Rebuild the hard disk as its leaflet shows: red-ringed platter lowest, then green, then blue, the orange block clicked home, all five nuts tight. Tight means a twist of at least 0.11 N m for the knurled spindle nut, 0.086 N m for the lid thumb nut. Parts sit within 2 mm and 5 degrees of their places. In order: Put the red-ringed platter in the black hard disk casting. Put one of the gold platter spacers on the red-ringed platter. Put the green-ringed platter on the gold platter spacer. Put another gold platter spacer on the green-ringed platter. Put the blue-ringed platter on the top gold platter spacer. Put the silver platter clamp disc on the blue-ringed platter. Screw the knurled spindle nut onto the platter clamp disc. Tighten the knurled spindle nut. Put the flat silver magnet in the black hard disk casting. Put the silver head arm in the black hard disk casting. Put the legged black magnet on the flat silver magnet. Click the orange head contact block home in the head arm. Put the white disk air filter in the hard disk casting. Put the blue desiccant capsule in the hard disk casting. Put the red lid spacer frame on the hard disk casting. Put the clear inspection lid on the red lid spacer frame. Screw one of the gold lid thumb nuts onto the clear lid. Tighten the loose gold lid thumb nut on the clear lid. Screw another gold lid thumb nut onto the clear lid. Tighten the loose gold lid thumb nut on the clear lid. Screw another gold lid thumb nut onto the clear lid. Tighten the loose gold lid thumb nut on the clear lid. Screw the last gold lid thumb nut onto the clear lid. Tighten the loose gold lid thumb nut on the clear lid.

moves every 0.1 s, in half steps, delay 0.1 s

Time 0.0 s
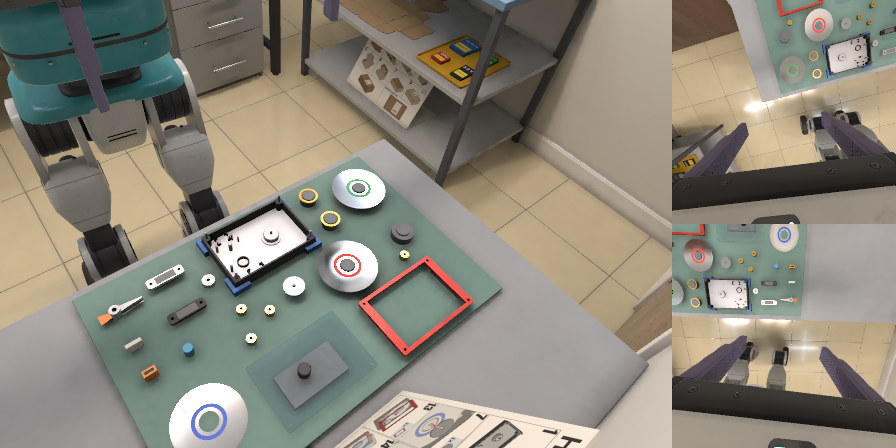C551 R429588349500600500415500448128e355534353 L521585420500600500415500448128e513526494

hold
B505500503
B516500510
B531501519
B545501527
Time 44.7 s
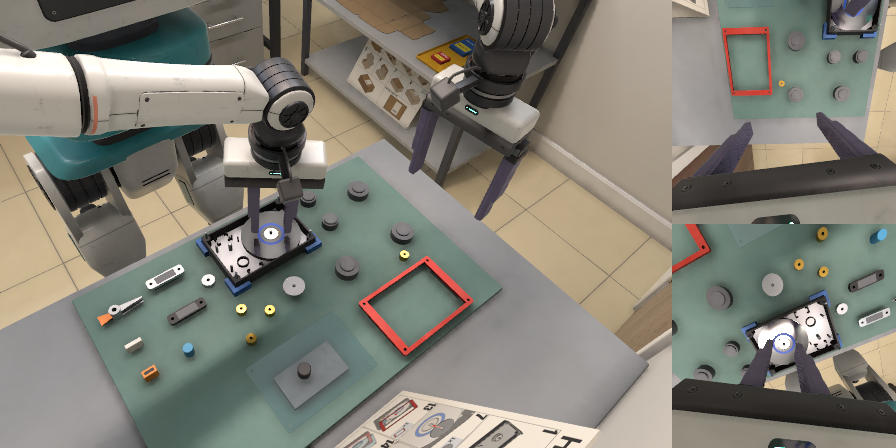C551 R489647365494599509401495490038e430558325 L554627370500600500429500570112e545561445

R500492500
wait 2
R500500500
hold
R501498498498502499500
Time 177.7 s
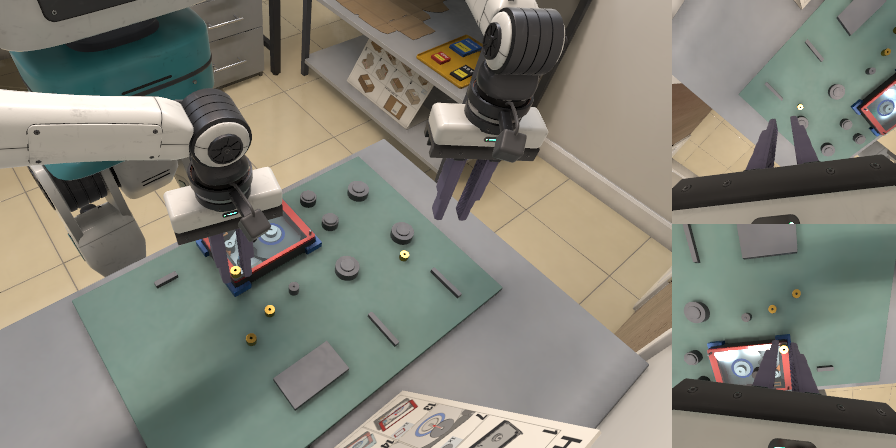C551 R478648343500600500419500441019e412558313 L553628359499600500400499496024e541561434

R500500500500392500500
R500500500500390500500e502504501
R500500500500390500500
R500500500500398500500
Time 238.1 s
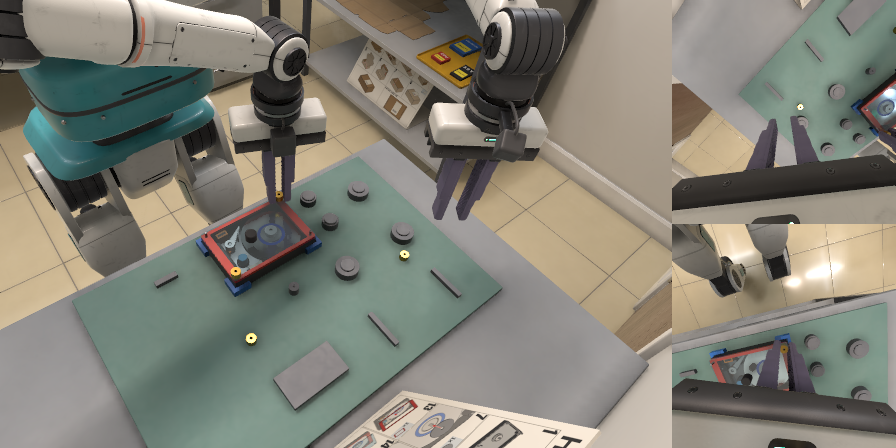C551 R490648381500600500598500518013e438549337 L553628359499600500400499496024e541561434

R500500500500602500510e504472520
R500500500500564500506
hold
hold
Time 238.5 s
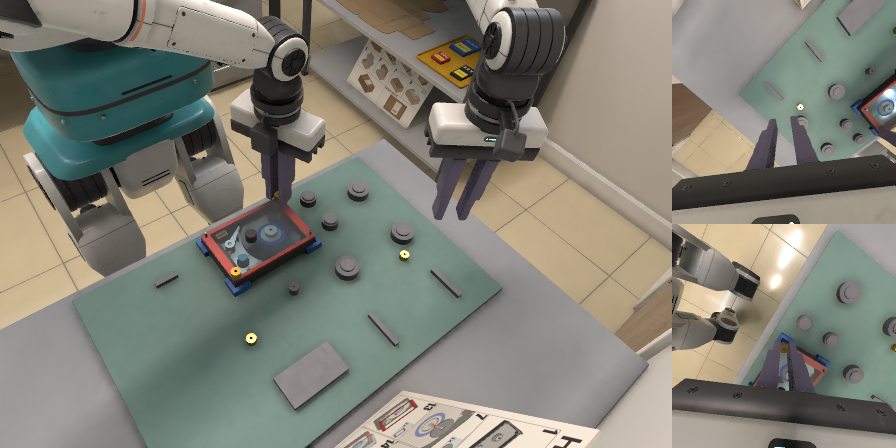C551 R490648381500600500586500450013e439544341 L553628359499600500400499496024e541561434

hold
R500500500500500500500
R500500500500492500500
R500500500500454500500
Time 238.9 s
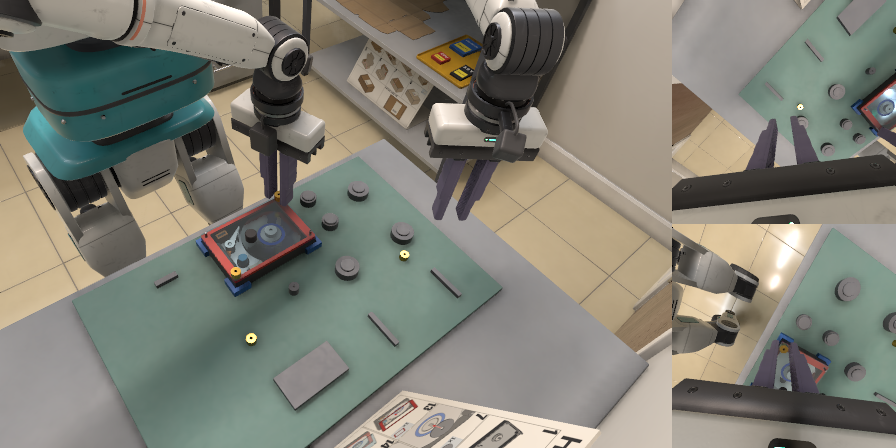C551 R490648381500600500586500450019e439544341 L553628359499600500400499496024e541561434

R500500500500412500500
R501500498500394500500
R500500500500392500500
R500500500500390500500
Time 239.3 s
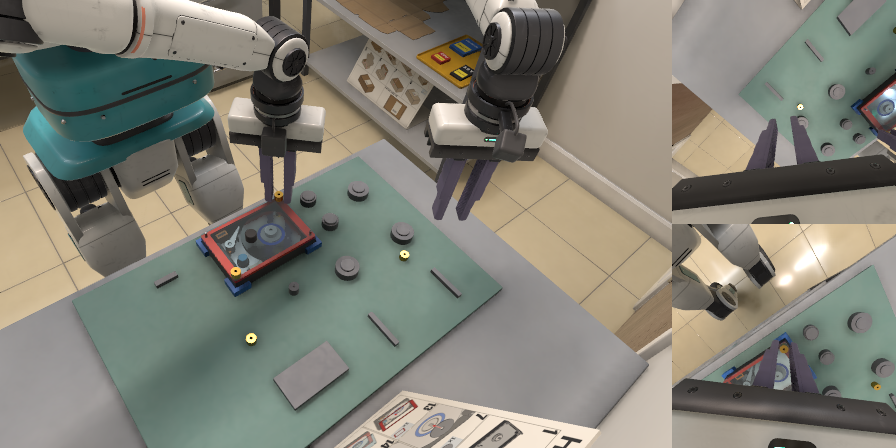C551 R490648381500600500600500503019e438547338 L553628359499600500400499496024e541561434

R500500500500390500500
R500500500500390500500
R500500500500390500500
R501500498500390500500
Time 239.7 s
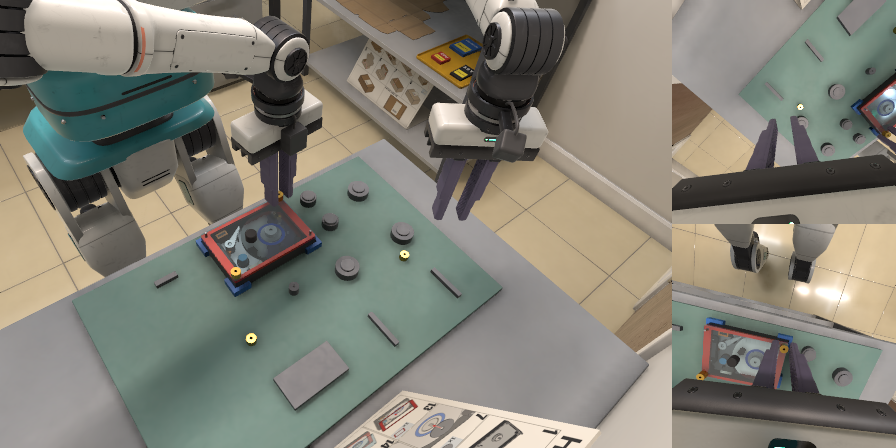C551 R490648381500600500565500576019e438552335 L553628359499600500400499496024e541561434

R500500500500392500500
R500500500501392498500
R499500502500390500500
R500500500500390500500
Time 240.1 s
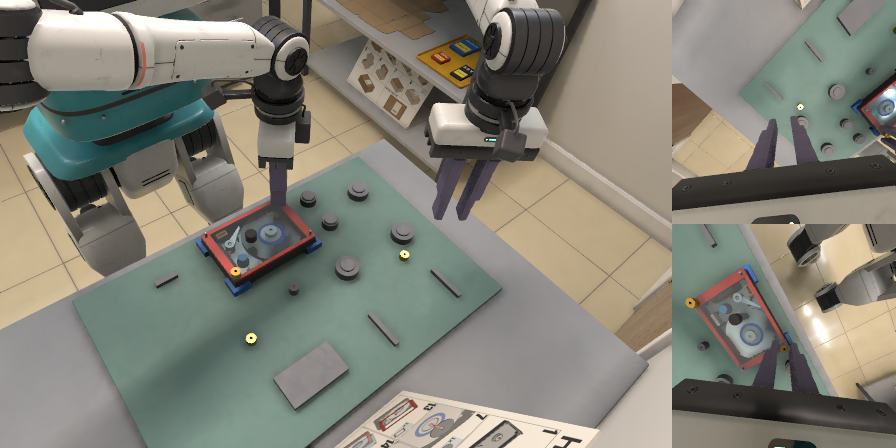C551 R490648381500600500488500599019e438556333 L553628359499600500400499496024e541561434

R502500501500390500500e501510498
R500500500500390500500
R500500500500390500500
R500500500500390500500
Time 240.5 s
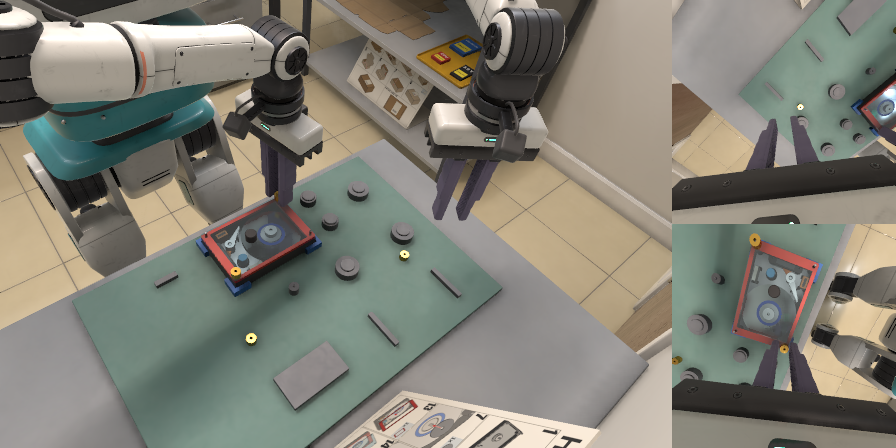C551 R490648381500600500418500557019e437559332 L553628359499600500400499496024e541561434

R500500500500392500500
R500500500500392500500
R500502500500390500500
R500502500500390500500e502506501
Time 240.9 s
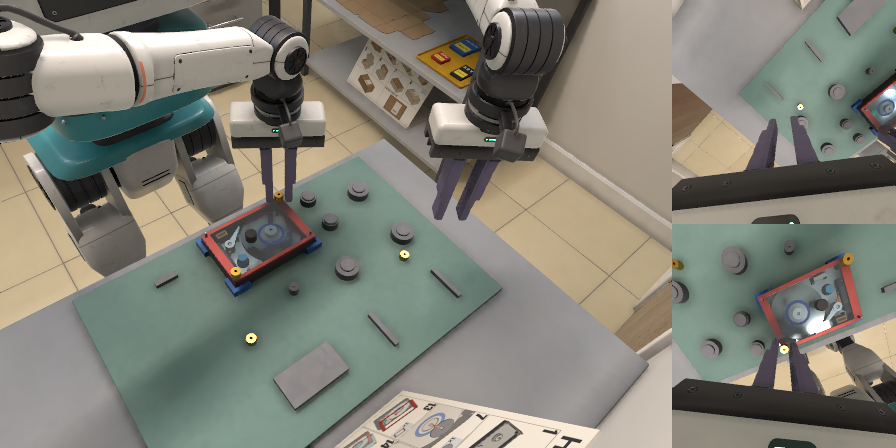C551 R490648381500600500402500479019e437562331 L553628359499600500400499496024e541561434

R500500500500390500500
R500498500500390500500
R500500500500390500500
R500500500500390500500
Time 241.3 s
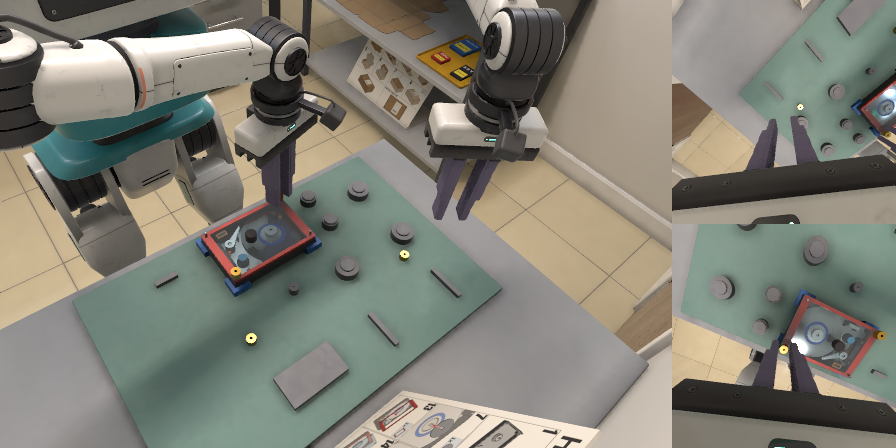C551 R490648381500600500451500413019e437563331 L553628359499600500400499496024e541561434

R500500500500390500500
R500500500498392499500
R500500500498398499500
R500500500500436500500
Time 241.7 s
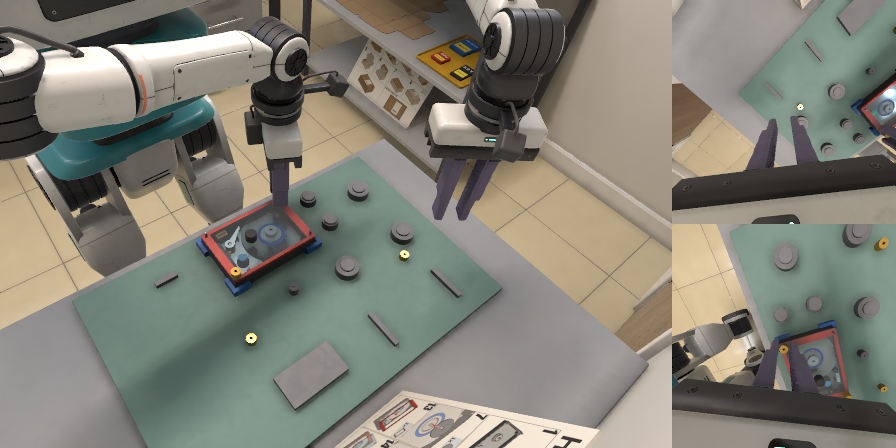C551 R490648381500600500531500405019e437565330 L553628359499600500400499496024e541561434

R500500500500478500500
hold
R500500500500500500481
hold
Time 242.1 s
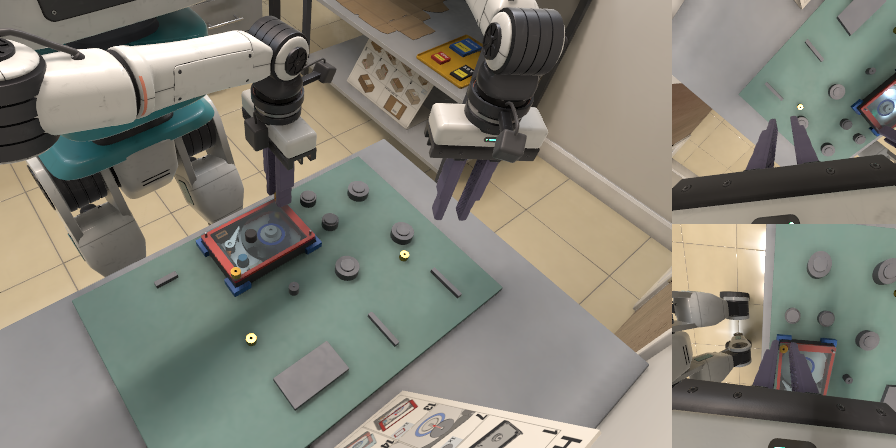C551 R490648381500600500557500418019e437566330 L553628359499600500400499496024e541561434

hold
hold
hold
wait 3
R501500498500546500500e501490503
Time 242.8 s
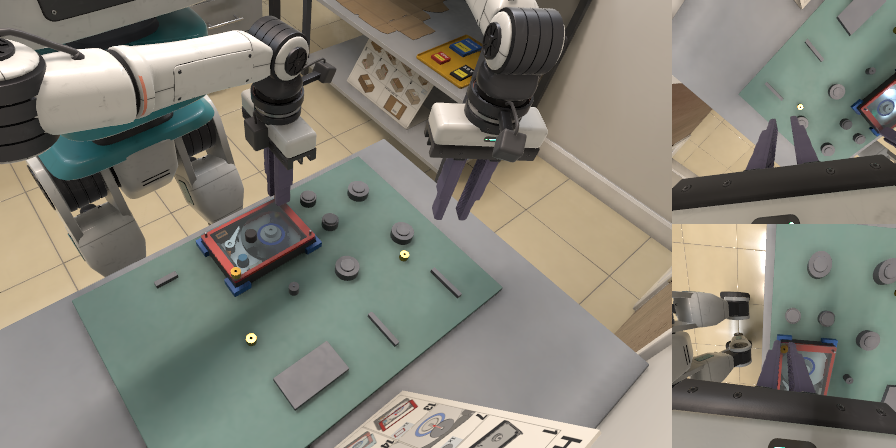C551 R490648381500600500557500418013e437566330 L553628359499600500400499496024e541561434

R501500498500592500500
R501500498500608500500
R500500500500610500500
R500500500499612502500
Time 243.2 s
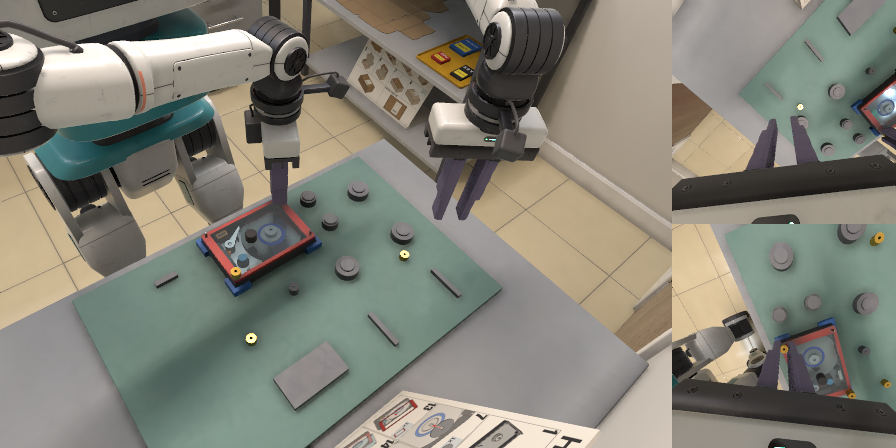C551 R490648381500600500496500400013e437564331 L553628359499600500400499496024e541561434

R500500500499610502500
R500500500500608500500
R500500500500610500500
R500500500500610500500e499484502
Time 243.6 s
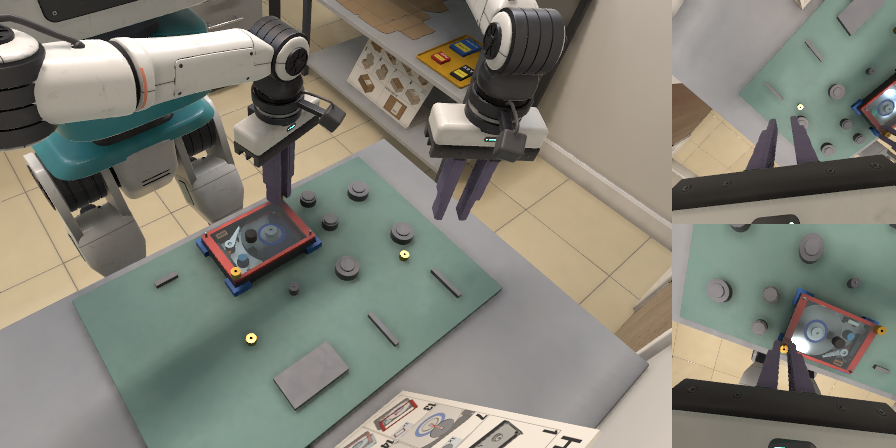C551 R490648381500600500430500428013e437563331 L553628359499600500400499496024e541561434

R500500500500608500500
R500500500500608500500
R500500500500610500500
R500500500500610500500
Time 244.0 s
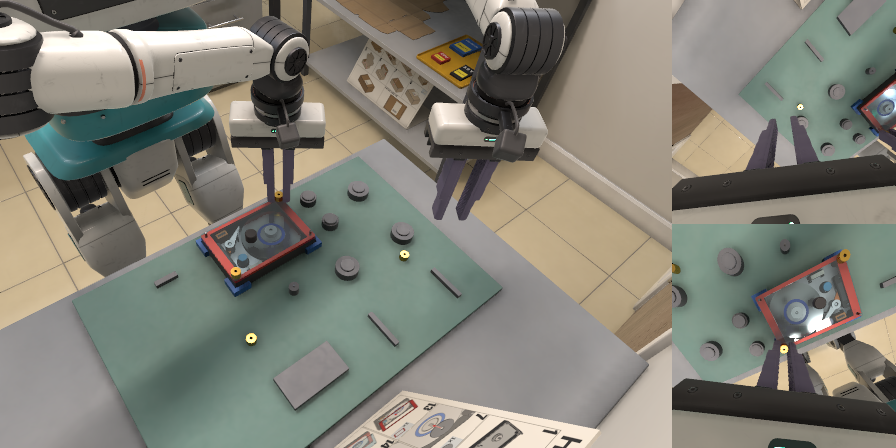C551 R490648381500600500401500513013e437560332 L553628359499600500400499496024e541561434

R500500500500610500500
R500500500500610500500
R500500500500606500500
R501500498500588500500
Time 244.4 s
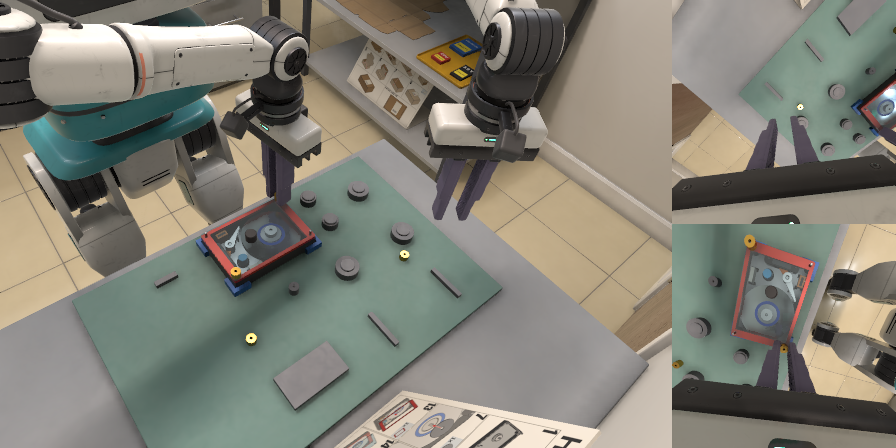C551 R490648381500600500435500576014e437558332 L553628359499600500400499496024e541561434

R501500498500562500500e501486504
R500500500500536500500
R503500499500516500500
hold
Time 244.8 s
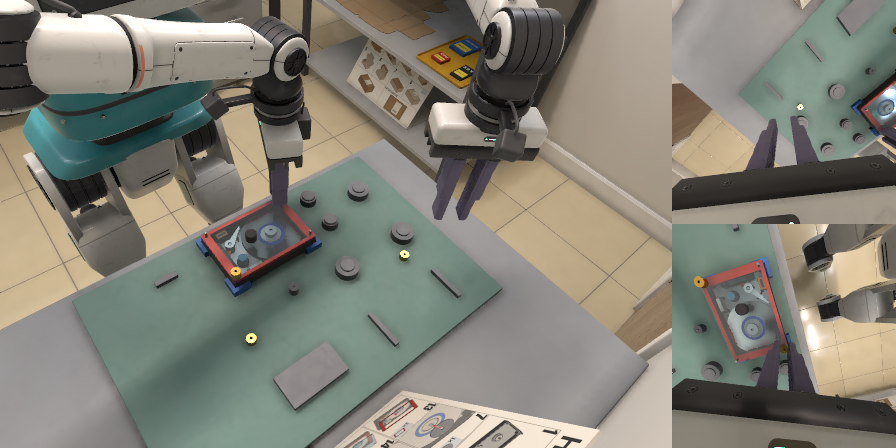C551 R490648381500600500478500598013e438556333 L553628359499600500400499496024e541561434

hold
R501500498498532499500
R501500498498560499500
R501500498500556500500
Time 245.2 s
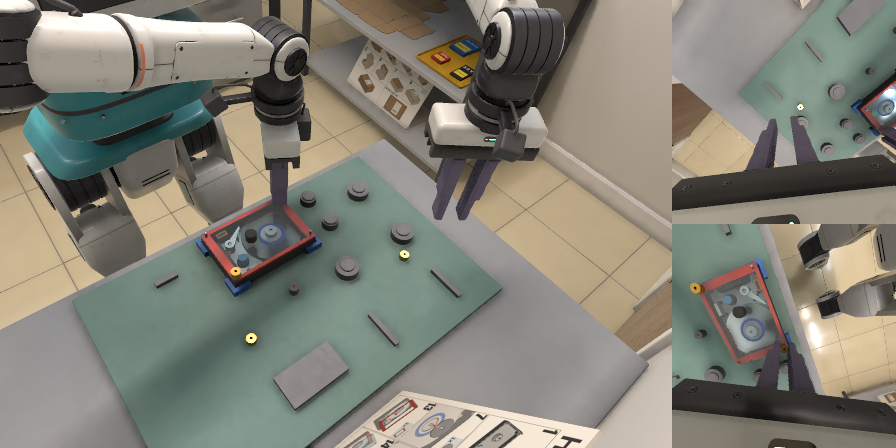C551 R490648381500600500496500600014e438555334 L553628359499600500400499496024e541561434

R501500498500540500500
R500500500500524500500
R500500500500512500500
hold
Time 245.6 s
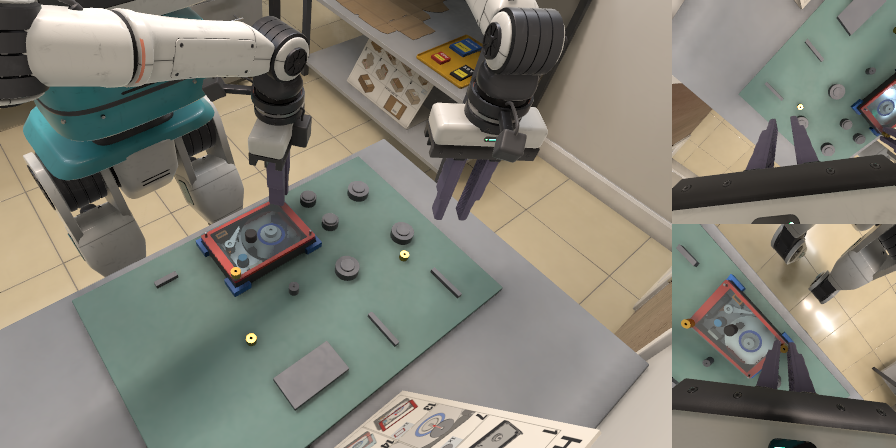C551 R490648381500600500522500598013e438555334 L553628359499600500400499496024e541561434

hold
R500500500500500500510
R500500500500500500506
hold
hold
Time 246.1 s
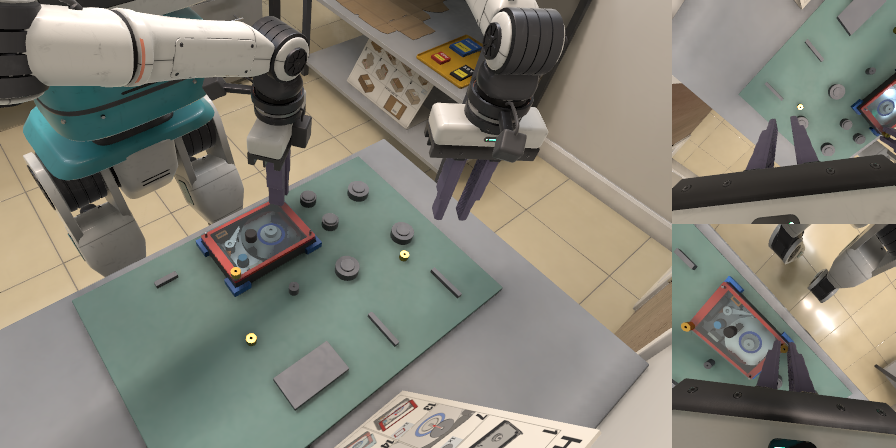C551 R490648381500600500523500597019e438555334 L553628359499600500400499496024e541561434

R500498500
R500488500
R499476497500498500500
R499464485500488500500
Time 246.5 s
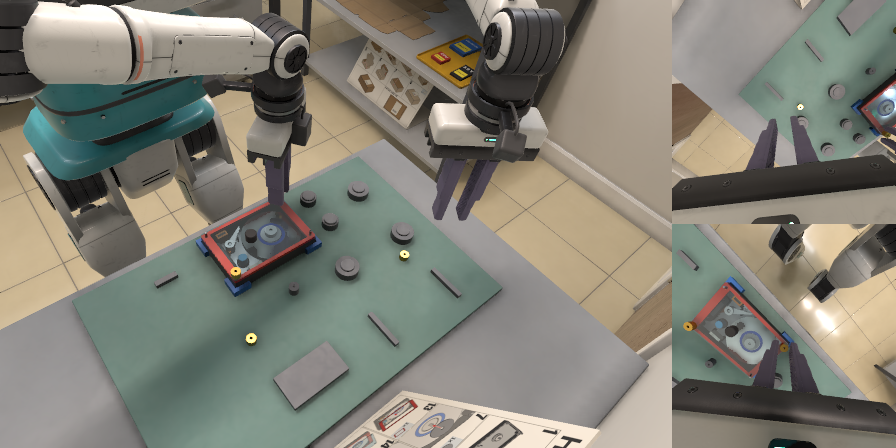C551 R490646381500600500523500597019e437554334 L553628359499600500400499496024e541561434

R498460470500476500505
R495474460500468500500
R494494456500464500500
R496504454500462500500
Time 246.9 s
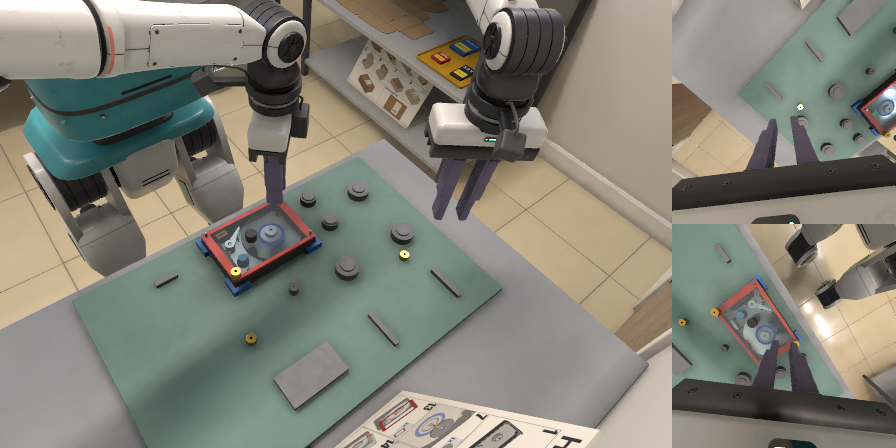C551 R490640374500600500504500600019e433551330 L553628359499600500400499496024e541561434

R497504453499462502500
R495504452499462502500
R495504452500462500500
R495502452498462499500
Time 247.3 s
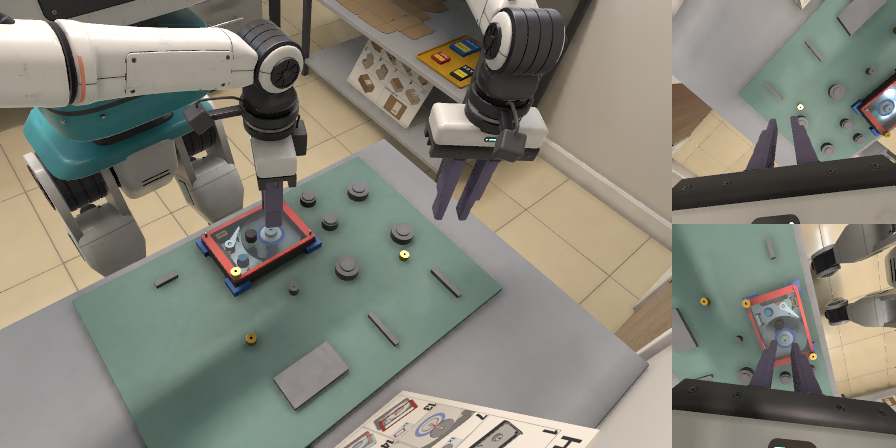C551 R489641364500600501475499597024e429554325 L553628359499600500400499496024e541561434

R495502454498464499500
R496504454500464500500
R496504454500462500500
R495502452500462500500
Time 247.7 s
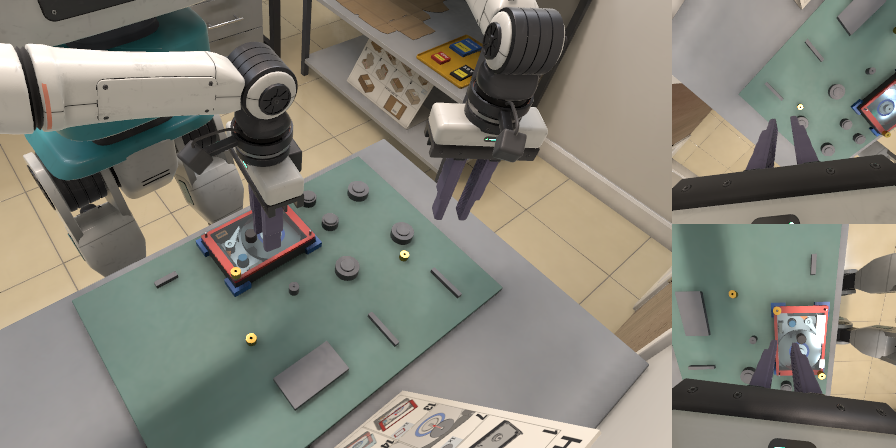C551 R488641353500600500449500586024e424556320 L553628359499600500400499496024e541561434

R495502452500462500500
R496502454500462500500
R496504454500462500500
R496504454500462500500
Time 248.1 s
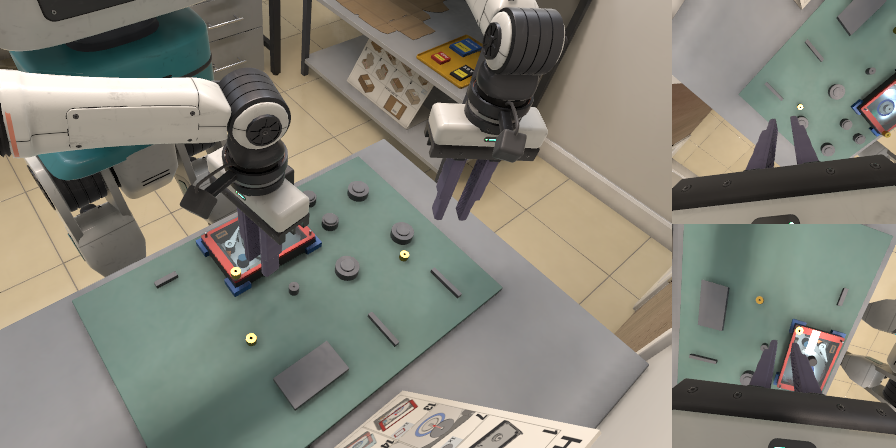C551 R487642343500600501426500567024e419558317 L553628359499600500400499496024e541561434

R495502452498462499500
R495502452498462499500
R495502454500464500500
R496504454500464500500
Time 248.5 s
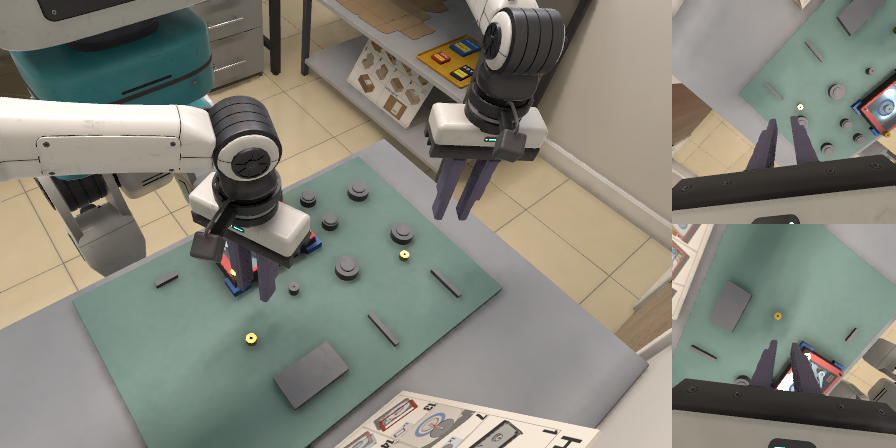C551 R486643333500600500410500543024e415560314 L553628359499600500400499496024e541561434

R496504454500462500500
R495510458500464500500
R496516463500472500500e495508496
R498522476497482501500e498506499
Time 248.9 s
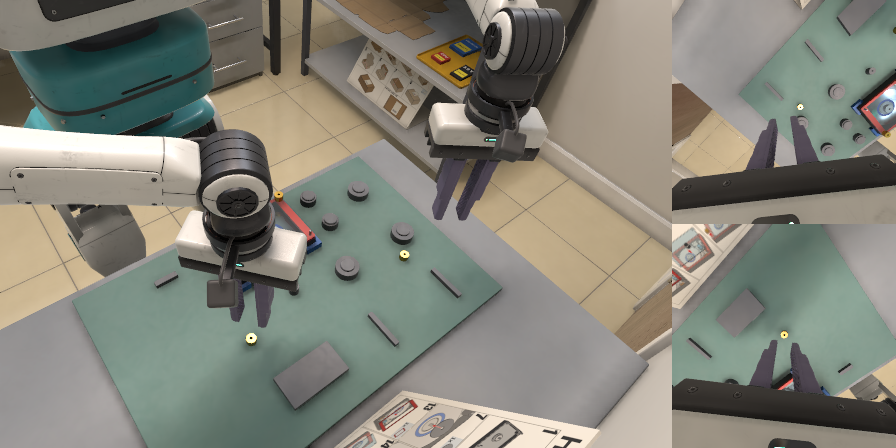C551 R485644323500600501402500517024e412562312 L553628359499600500400499496024e541561434

R501522492498492499500e502506501
R500516500
R500506500500500500500
R501502498
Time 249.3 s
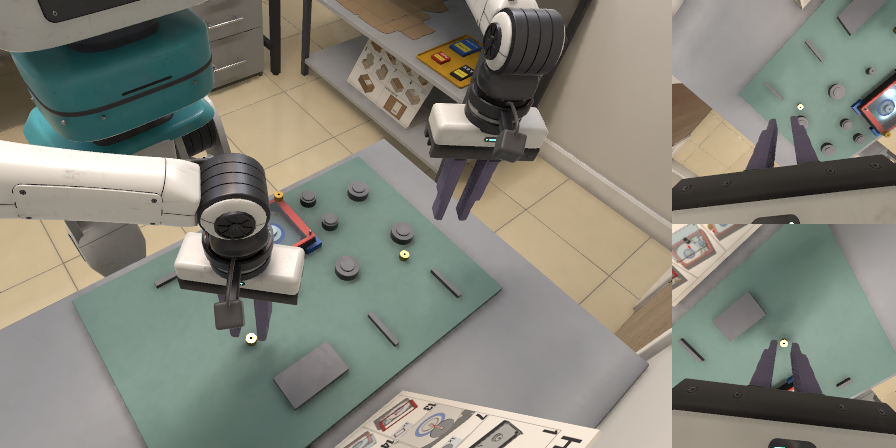C551 R485648321500600500401500512024e412564312 L553628359499600500400499496024e541561434

hold
R500500500
hold
R500502500
R499512502
R499524502
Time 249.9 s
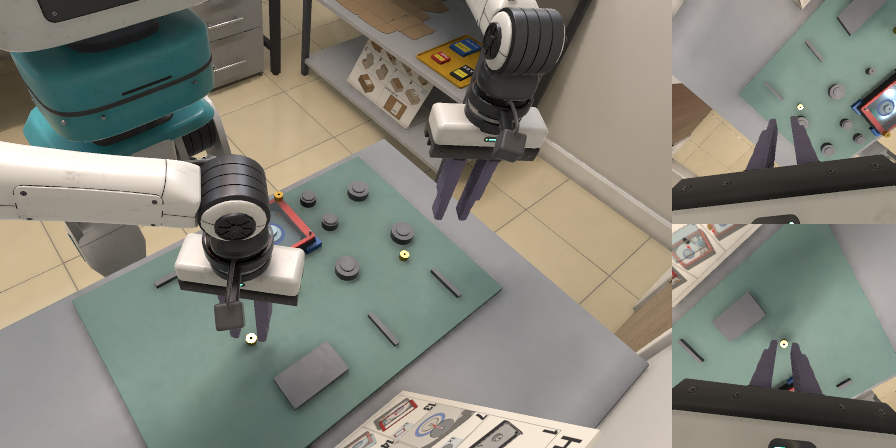C551 R485648321500600500401500512024e412564312 L553628359499600500400499496024e541561434

R499528502
R499526502
R500518500
R500512500
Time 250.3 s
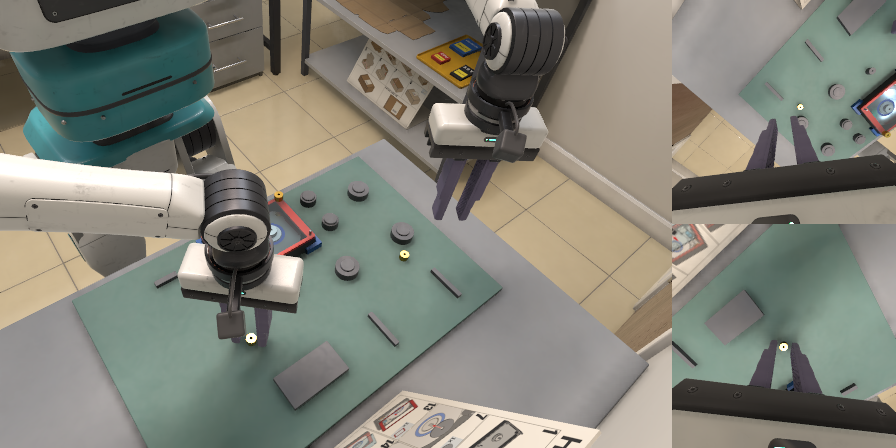C551 R485654321500600500401500512024e413567312 L553628359499600500400499496024e541561434

R500508500
hold
R500502500
R500500500500500500476
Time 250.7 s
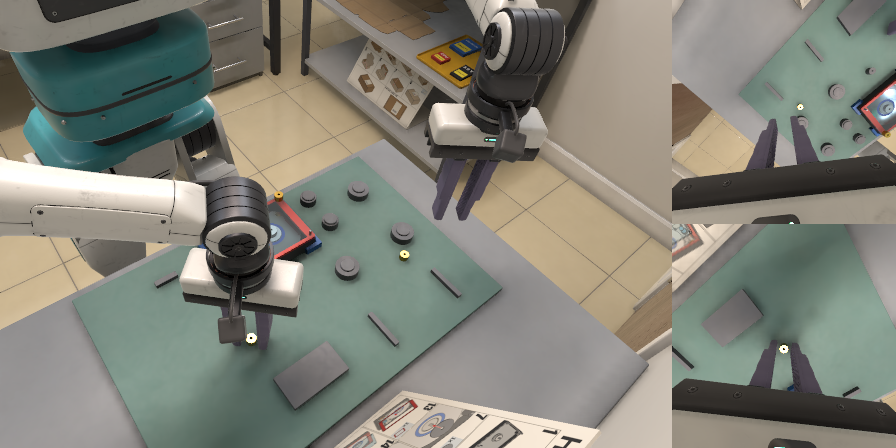C551 R485656321500600500401500512024e413568312 L553628359499600500400499496024e541561434

R500500500
hold
hold
hold
hold
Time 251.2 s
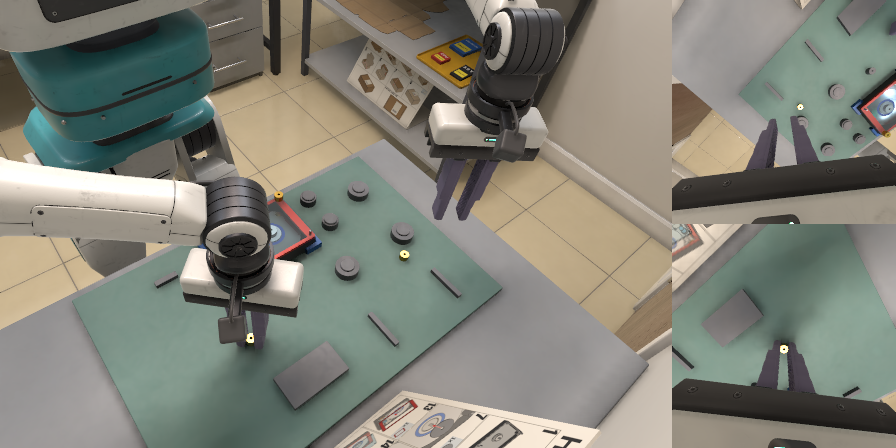C551 R485656321500600500401500512013e413568312 L553628359499600500400499496024e541561434

R500498500
R500482500
R499462502500498500500
R493442515500492500500
R483432530500482500500
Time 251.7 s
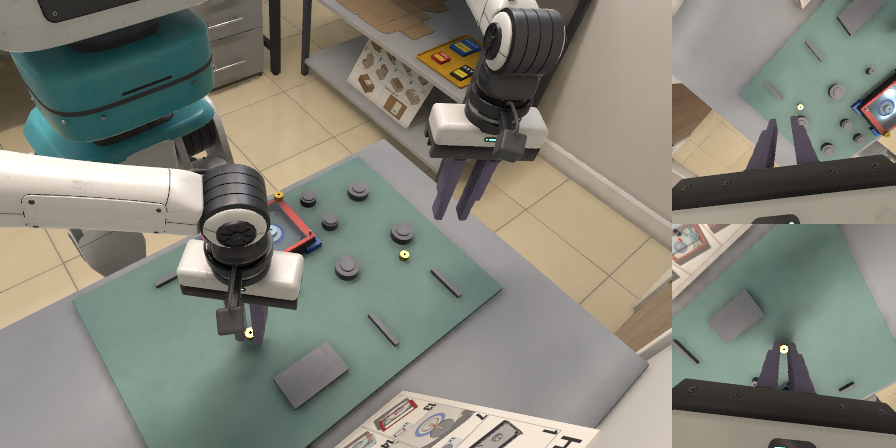C551 R485650322500600500401500510013e412566312 L553628359499600500400499496024e541561434

R476454547500472500500
R470482557501466503500
R469496561501464503500
R469498561500462500500
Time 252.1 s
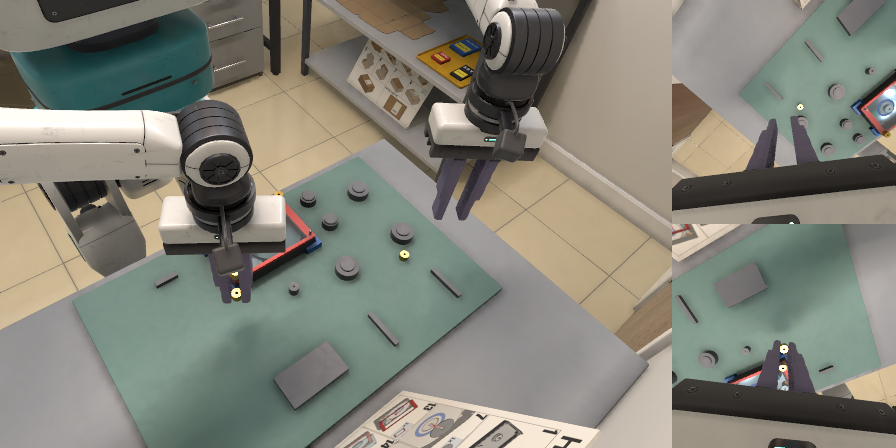C551 R479642332500600500401500488013e409560311 L553628359499600500400499496024e541561434

R469496561500462500500
R469496561502464501500e499488502
R469498561501464503500
R469498561501464503500
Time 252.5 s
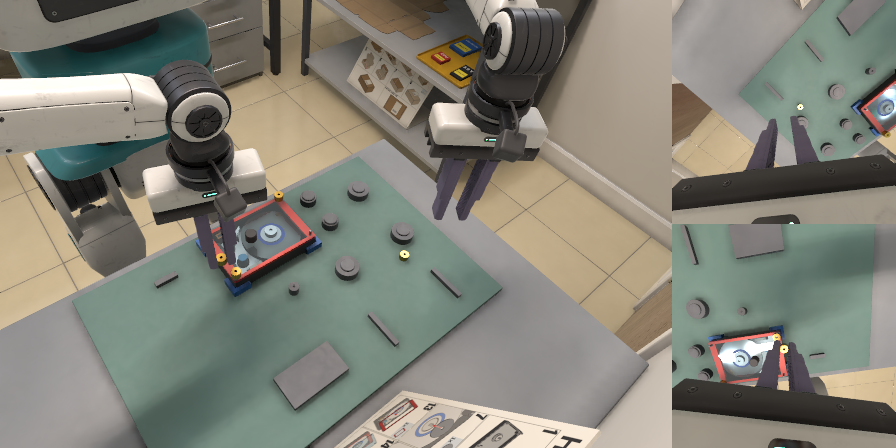C551 R472641346501600500408500461013e407558311 L553628359499600500400499496024e541561434

R470500557502466501500
R475506549500470500500
R483512530500480500500
R492516516502492501500
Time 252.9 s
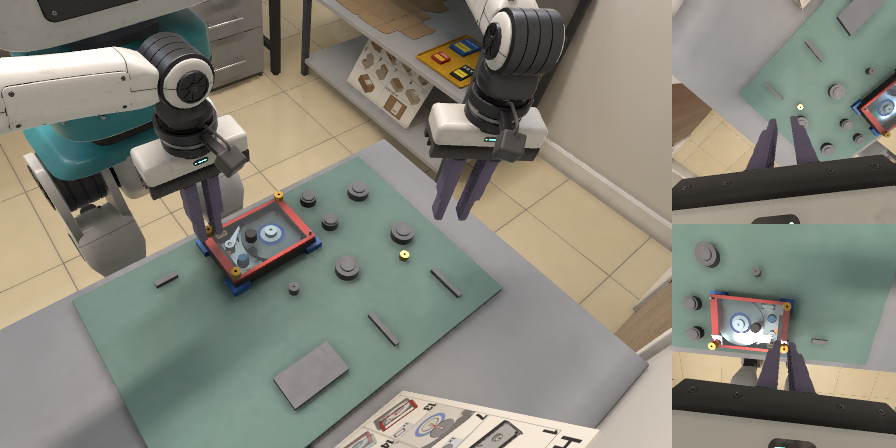C551 R466642357500600499420500440013e409558312 L553628359499600500400499496024e541561434

R497514508502498501500
R499508502
hold
hold
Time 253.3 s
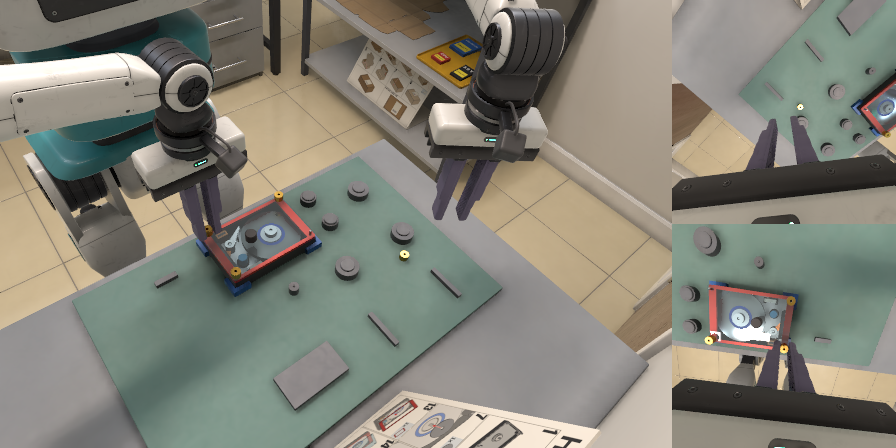C551 R465644359500600500421500438013e409559312 L553628359499600500400499496024e541561434

R496502505
R492502510
R492500510
R496500505
R497504501
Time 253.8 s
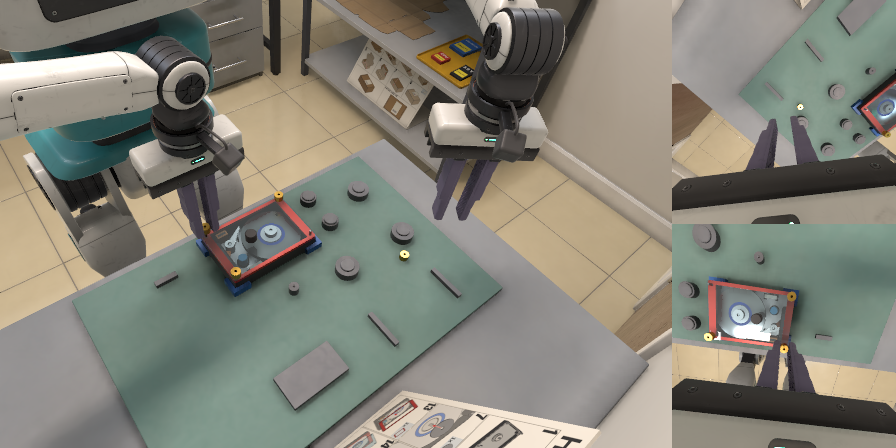C551 R464644360500600500421500438013e409559312 L553628359499600500400499496024e541561434

R497508501
R500512500
R500514500
R500510500
